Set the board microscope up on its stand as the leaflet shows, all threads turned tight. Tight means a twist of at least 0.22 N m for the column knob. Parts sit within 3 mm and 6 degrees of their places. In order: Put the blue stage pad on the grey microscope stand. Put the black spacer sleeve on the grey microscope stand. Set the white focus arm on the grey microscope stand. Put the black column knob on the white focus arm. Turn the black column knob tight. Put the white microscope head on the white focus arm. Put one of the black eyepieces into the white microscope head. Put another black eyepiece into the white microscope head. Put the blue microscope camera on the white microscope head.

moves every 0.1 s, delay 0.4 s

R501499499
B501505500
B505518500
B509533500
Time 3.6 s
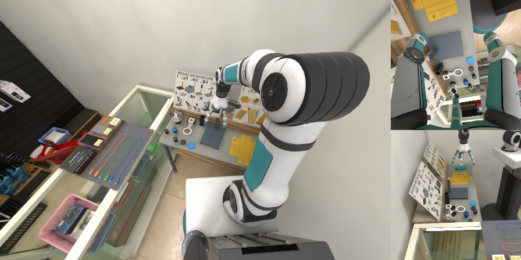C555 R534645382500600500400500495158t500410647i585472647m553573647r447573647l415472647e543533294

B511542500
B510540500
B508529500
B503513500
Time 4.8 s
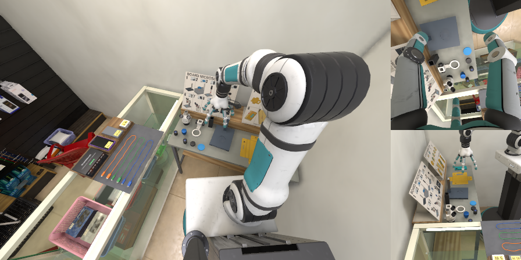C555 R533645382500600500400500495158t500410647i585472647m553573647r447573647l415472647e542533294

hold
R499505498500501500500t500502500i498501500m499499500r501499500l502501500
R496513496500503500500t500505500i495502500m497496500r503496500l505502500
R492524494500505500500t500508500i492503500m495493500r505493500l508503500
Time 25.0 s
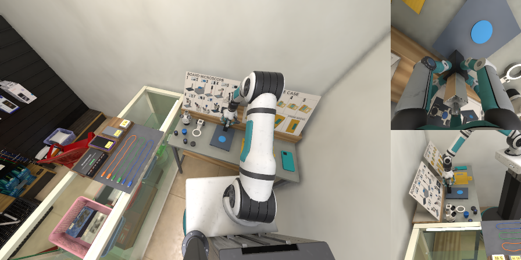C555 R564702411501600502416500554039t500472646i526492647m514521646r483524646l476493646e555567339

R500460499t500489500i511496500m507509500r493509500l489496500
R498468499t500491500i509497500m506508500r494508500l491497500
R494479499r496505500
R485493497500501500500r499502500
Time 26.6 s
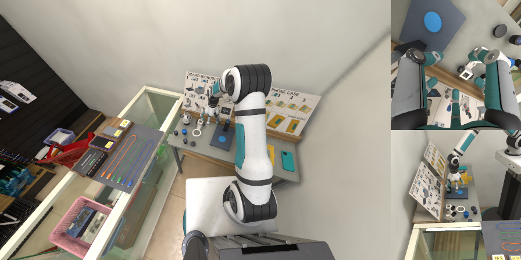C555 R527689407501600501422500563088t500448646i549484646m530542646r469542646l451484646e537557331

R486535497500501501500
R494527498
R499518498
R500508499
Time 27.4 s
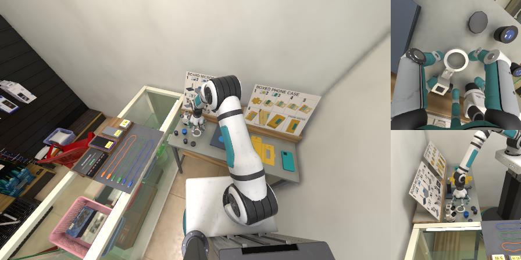C555 R504711404500600500426500568088t500448646i549484646m530542646r469542646l451484646e524571339

R502511499
R502518499
R501522499
R501525499
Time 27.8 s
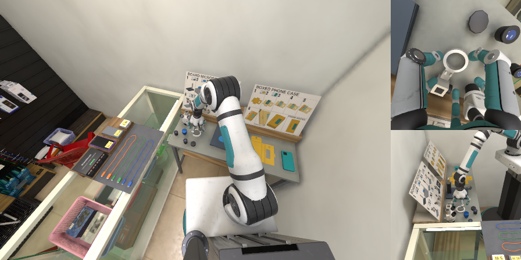C555 R504711404500600500426500568088t500448646i549484646m530542646r469542646l451484646e524572339

R501523499
R501518499
R501512499
R501506499
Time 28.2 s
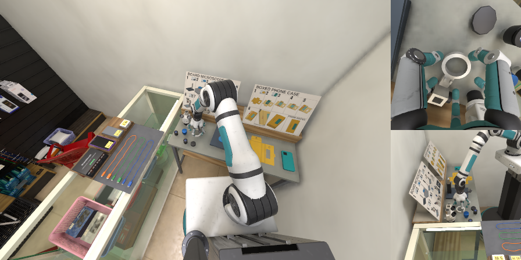C555 R504720404500600500427500568088t500448646i549484646m530542646r469542646l451484646e523577342

hold
hold
R501499499500501500500t500501500i498500500m499499500r501499500l501500500
Rt500505500i495501500m497496500r503496500l504501500
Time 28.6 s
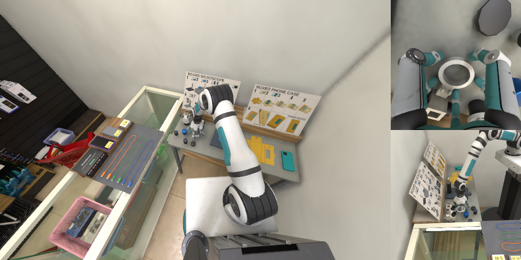C555 R504728404500600500427500568088t500448646i549484646m530542646r469542646l451484646e523583345

hold
Rt500505500i495502500m497496500r503497500l504502500
Rt500505500i495502500m497496500r503497500l504502500
Rt500505500i495502500r503497500l504502500
Rt500505500i495502500m497496500r503496500l504501500
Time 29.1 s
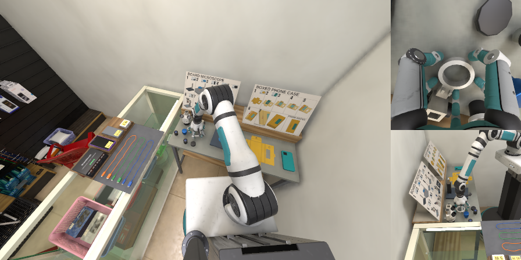C555 R504728404500600500427500569086t500449646i548484647m530541646r470541646l452484646e523584345

Rt500504500i499500500m497497500r502496500l504501500
Rt500499500m497496500r502496500l504501500
Rt500499500i501500500m500501500r499500500l504501500
Rr499501500l501500500
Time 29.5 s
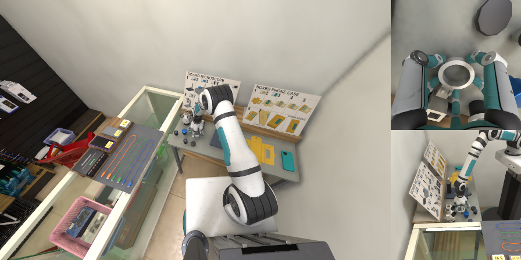C555 R504728404500600500427500569074t500456646i543486647m526536646r473537646l457486646e523584345

Rt500515496i481506494m489485494r511485494l517506494
Rt500528490i464512484m478470484r522470484l534511484
R501498499t500536482i454515472m472461472r528461473l545515472
R501490499i455514473
R502482499t500534483l543514473
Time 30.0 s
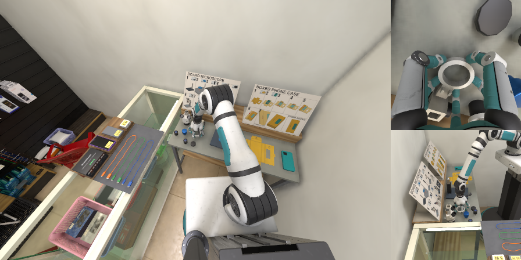C555 R504728404500600500427500569072t500456647i543486647m526536647r474536646l460487647e523584345

R506473498
R513467495t500533484
R523464492
R532463490
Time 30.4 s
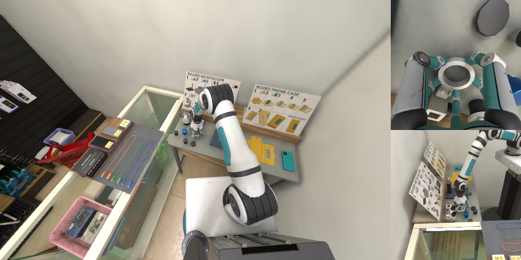C555 R505726404500600500427500569066t500460646i540488646m524534646r476534646l463488646e523583344

R536462488
R537462488500501499500
R537462488
R536462488500501499500
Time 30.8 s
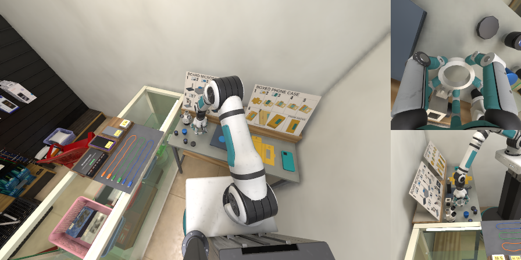C555 R512713402500600500427500569066t500460646i540488646m524534646r476534646l463488646e527572340

R536462488501501500500
R537462487
R537462487500501499500
R536463488500501499500
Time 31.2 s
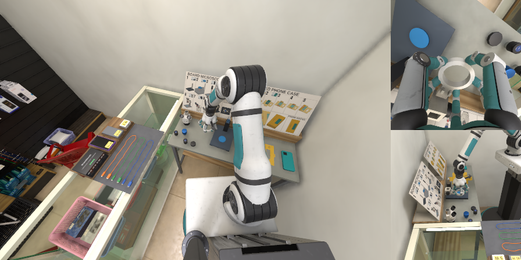C555 R527697397500600500428500570066t500460646i540488646m524534646r476534646l463488646e536558332

R534466489i455512474
R530472490
R523487492500501499500
R517503494
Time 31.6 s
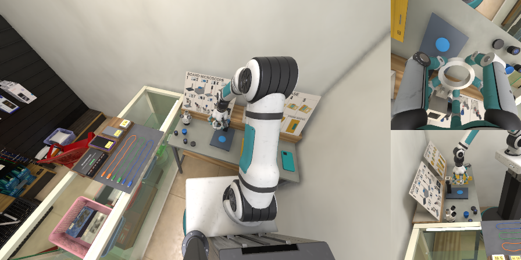C555 R542681392500600500429500571066t500460646i540488646m524534646r476534646l463488646e544547321

R510512497
R504513499
R501508499
hold
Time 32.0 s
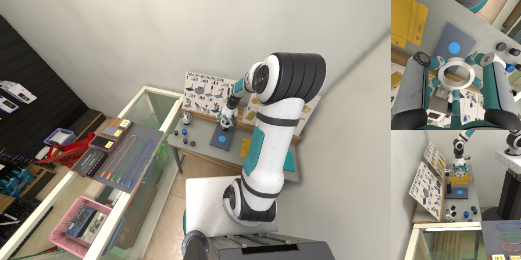C555 R554673388500600500430500571065t500460646i540488646m524534646r476534646l463488646e548541313

hold
R500502499502500500500
R500507499503500500500
R500509498
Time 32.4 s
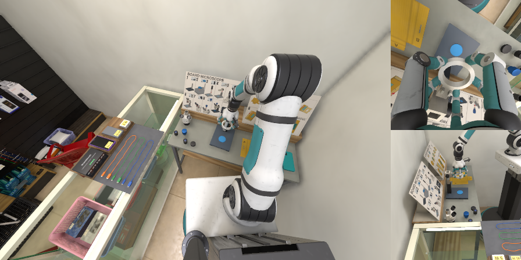C555 R556678388500600499430501571065t500460646i540488646m524534646r476534646l463488646e550543315

R500509498502500499500
R500509498
R501508499502500500500i455511474l542515473
R501508499
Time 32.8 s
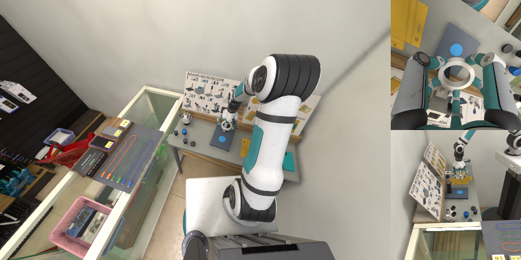C555 R555680388500600501430499571065t500460646i540488646m524534646r476534646l463488646e550544316

R501510499
R501514499
R501516499
R501516499
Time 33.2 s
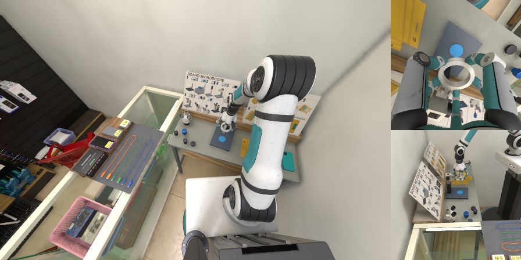C555 R555684388500600502430499571066t500460646i540488646m524534646r476534646l463488646e550545318

R501513499
R501510499
R500507499
R500503499
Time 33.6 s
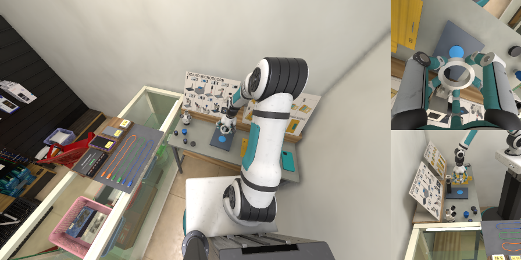C555 R555691387500600502430499571066t500460646i540488646m524534646r476534646l463488646e550548322

hold
hold
R501499499500500500500t500526489i464509483m478469482r521470483l534512482
Rt500509497i487503496m492488496r508489496l513504496
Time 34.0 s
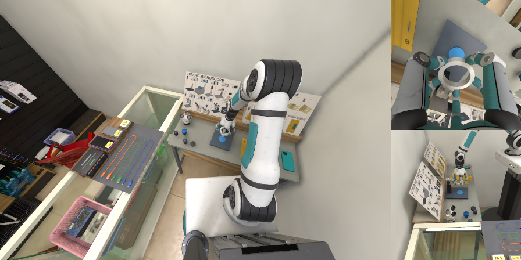C555 R555696387500600502430499571065t500460646i540488646m524534646r476534646l463488646e551551325

Rt500499500i500500501m500500501r500500501l500500501
Ri501500500m500501500r499500500l499500500
Rr499500500
Rt500500499i500500499m500500499r500500499l500500499
R501495499t500498500i501499500m501501500r499501500l498500500
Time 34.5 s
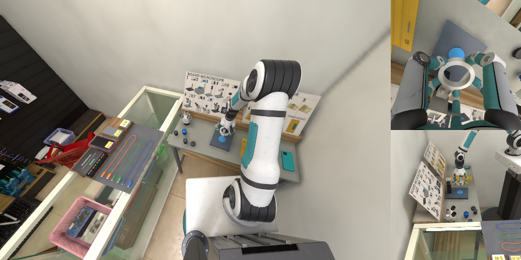C555 R556696388500600502430499571067t500459646i541487646m525534646r476534646l462488646e551551326

R501490499t500493500i506498500m504505500r496505500l492497500
R501484499t500489500i509496500m506507500r493507500l489496500
R500481498t500492500i507497500m504505500r495506500l492497500
R500484498t500497500i503498500r497503500
R500489499
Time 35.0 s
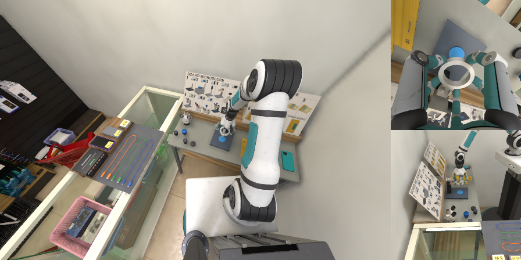C555 R556695388501600503430499571072t500456646i543487646m526536646r475537646l460487646e551551325

R501494500
hold
hold
hold
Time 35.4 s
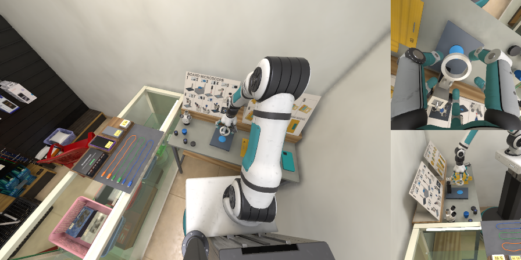C555 R555688387501600503430498571088t500448646i550484646m530542646r470542646l451484646e550547321

R501491499t500503500i497501500m498498500r502497500l503501500
R500483498t500506500i494502500m496495500r504494500l506502500
R497479498500498500500t500509500i491503500m494492500r506492500l509503500
R492480498500497500500t500511500i489504500m493491500r506491500l511503500
R483491497499493500500t500507500i493503500m496495500r504495500l506502500
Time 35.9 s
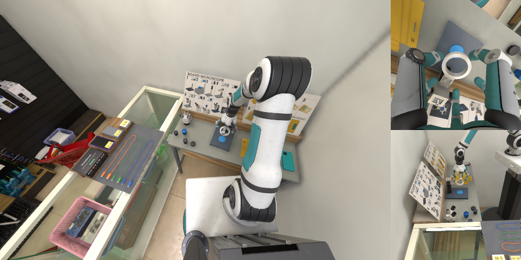C555 R555687388501600502430499571087t500448646i550484646m530542646r469542646l451484646e550547320

R474504495499489500500t500508498i488504497m493490497r507490497l512504497
R464513494500486500500t500499500i500500501m500499500r500500501l500500501
R458518493500484500500t500502501i499500501m499498501r501498501l502501501
R455520491499482500500t500505499i493502498m496494498r504494498l507502498
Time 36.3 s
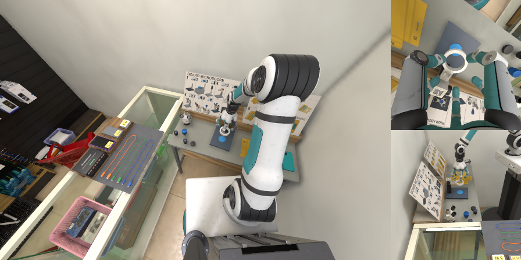C555 R554680387501600503428499570070t500457646i542486646m525535646r475535646l459487646e549543315

R454519492499482500500t500518494i475508489m485479490r515479489l525508489
R455519492500482500500t500500501i500500501m500501500r500501500l499500500
R455520492500482501500i507498503m505507503
R455520492499482501500t500490504r492512506
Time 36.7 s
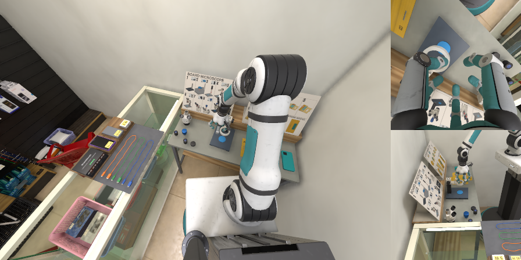C555 R539684385501600502416500554060t500461646i537488646m522530646r478531646l464488646e543544318

R456520492499482501500
R460524493500484501500l498499501
R467530494500487501500
R477535496500491501500
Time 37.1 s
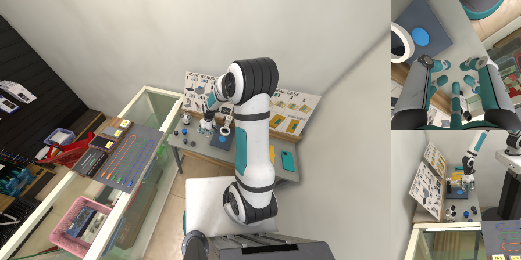C555 R519693382501600501404501529046t500467646i529491645m517524644r482525644l471491644e533549322

R487535497500494501500
R495528498
R499518499
R501508498
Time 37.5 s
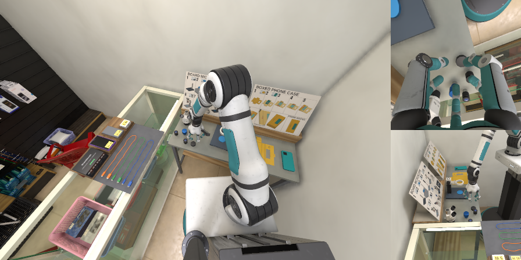C555 R501705380501600500400501506058t500463647i535489646m522530646r479530647l465489647e522557327

hold
hold
hold
R501504500
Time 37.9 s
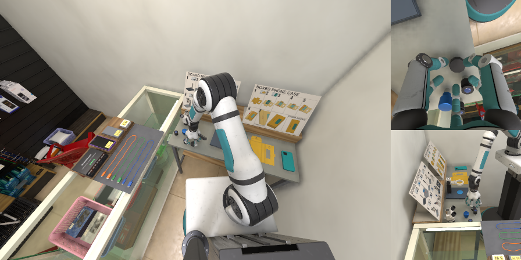C555 R497717379500600499400500500058t500463647i535489646m522530646r479530647l465489647e518566333

R501509501
R501515500
R501518500
R501516499
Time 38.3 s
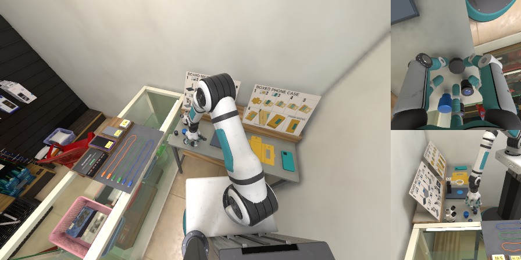C555 R497718379500600500400500500058t500463647i535489646m522530646r479530647l465489647e517566333

R501510499501500500500
R501505499
hold
hold
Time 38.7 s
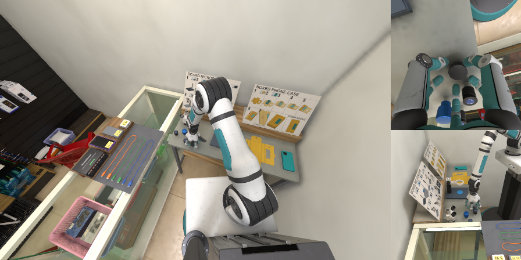C555 R497725379500600499400500500058t500463647i535489646m522530646r479530647l465489647e516571336

hold
Rt500504500i497501500m498498500r502497500l503501500
Rt500506500i496501500m497496500r503496500l505502500
Ri496501500r503495500
Ri496501500m497496500l504501500
Rt500504499i496501499m498497499r503496499l505501499
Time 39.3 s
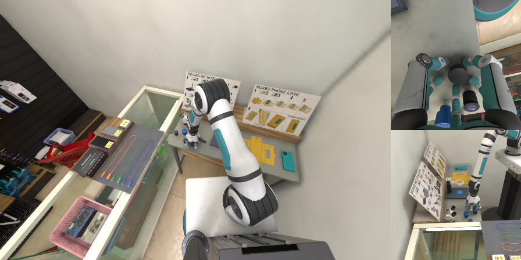C555 R497727379500600500400500500058t500463647i535489646m522530646r479530647l465489647e516573337

Rt500508497i489503496m494491496r506491496l511503496
Rt500501500i499501500m500499500r500499500l501500500
Rt500498501i501500501r499502501
Rt500497501r498503501l496499501
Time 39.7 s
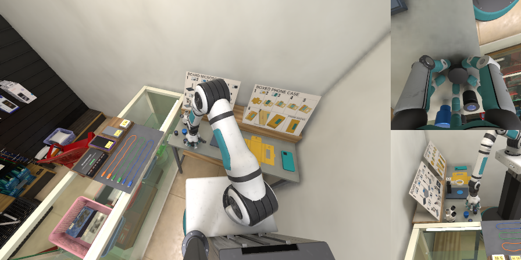C555 R497727379500600500400500500048t500469647i531490646m519526646r482526647l469490647e516573337

Ri501500501m501501501
Rl499500500
Rt500502500i499501500m499499500r501499500l501501500
Rt500505500i495502500m497496500r503496500l504501500
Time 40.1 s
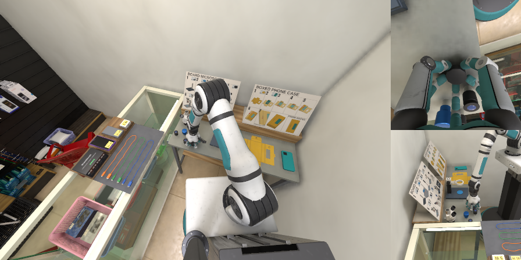C555 R497727379500600500400500500043t500471646i528490646m518524646r483523646l473491646e516573337

Rt500505500l504501500
Rt500505500i495502500m497496500r503496500l504501500
Rt500502499i497501499m499498499r501498499l501500500
R501499499t500510496i487504494m492489494r508489494l512504495
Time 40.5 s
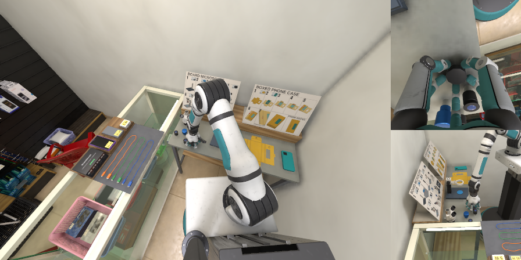C555 R497727379500600500400500500043t500471647i528491647m518524647r483524647l472491646e516573337

R501498499t500517491i476508487m486480487r514480487l522507488
R501490499t500522488i470510481m482474482r518475482l528509482
R502482500l527509483
R507476502500497500500i472509482
R514473504500494500500t500515493i479507489m488481489r513482489l519506490
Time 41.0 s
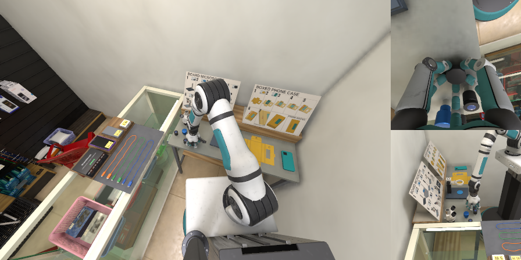C555 R497727379500600500400500500039t500473647i526491647m516523647r484522647l474491647e516573337

R525471510500488500500t500514493i480507489r512483490l518506491
R535470515499483500500
R540470517499481500500t500515492i479508488m488480488r513482488l520507489
R541469518500480500500t500518491i476509486m486478486r515480486l523507487
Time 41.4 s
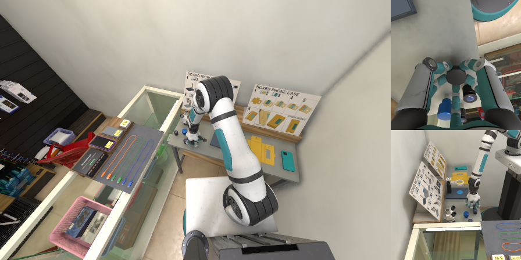C555 R499721380500600500400500499037t500475646i525492646m515522646r485521646l475492645e518568335

R541468518500480499500t500520489i473509484m484476484r516477484l525508485
R542468518500480499500i472510483m484475483r517476483l527508484
R542468518500480500500
R542468518500480500500t500520489
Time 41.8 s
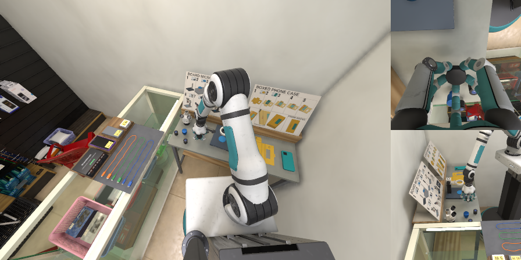C555 R514707387500600500404500473037t500474646i525492646m515522646r484522646l475492646e530558331

R542468518500479499500
R541468518500479499500
R541468518500480500500
R542468518500480500500
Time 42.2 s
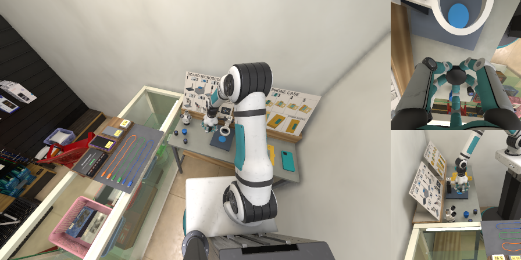C555 R529695394500600500414500448037t500474646i525492646m515522646r485521646l475492645e538554329

R540470517500481500500
R536476515500483500500
R528490512501486500500
R520505508501490499500i472511483l526509485
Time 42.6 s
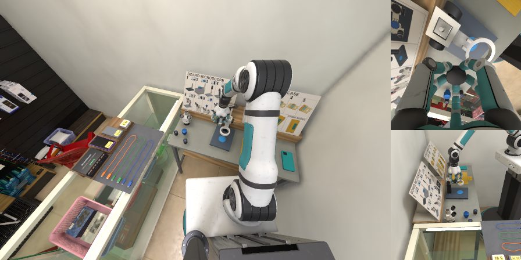C555 R547681402500600500434500425037t500474646i525492646m515522646r485521646l475492645e546551326

R510514504500495499500
R504515501
R501509500
hold
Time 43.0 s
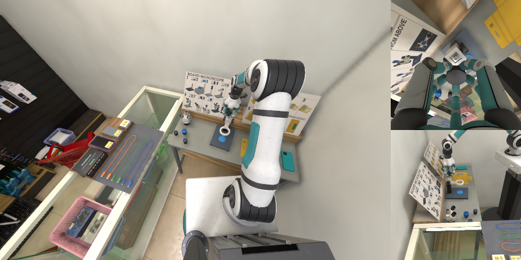C555 R562672409499600500456500410037t500474646i525492646m515522646r485521646l475492645e553551326

hold
hold
R500503499
R500506500500500499500
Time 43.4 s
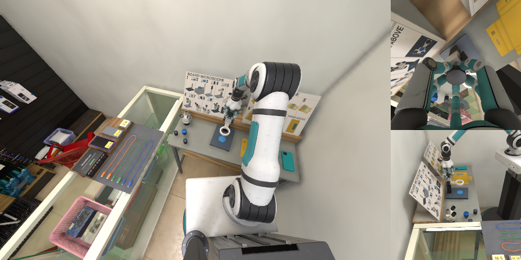C555 R565678410500600500460500408037t500475646i525492646m515522646r485521646l475492645e554554329

R500507500
R500506500
R501506499m485474483
R501505499
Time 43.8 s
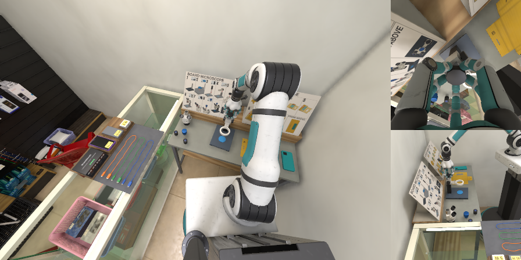C555 R565678410500600500460500408037t500475646i525492646m515522646r485521646l475492645e554555329

hold
R501500499
hold
hold
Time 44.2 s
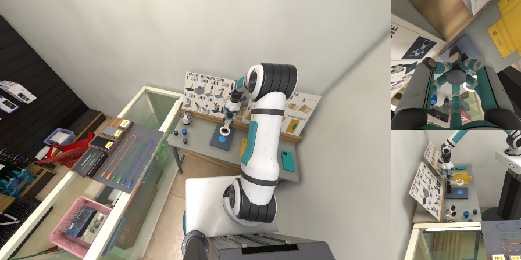C555 R564681411501600500460500408037t500475646i525492646m515522646r485521646l475492645e554556330

R501500499500512500500
R501499499500526500500
R501499499500538500500
R501499499500547500500
R501499498500552500500
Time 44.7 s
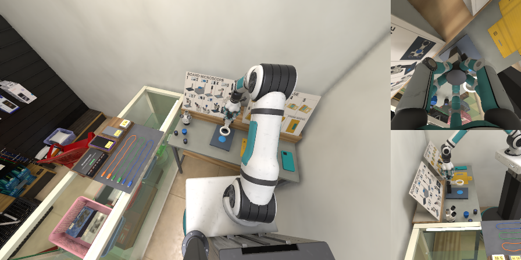C555 R565682411501600500460500408037t500475646i525492646m516522646r485522646l475492645e554557331

R501499498500553500500i473512483
R501499498500553500500
R501499498500553500500
R501499498500552500500
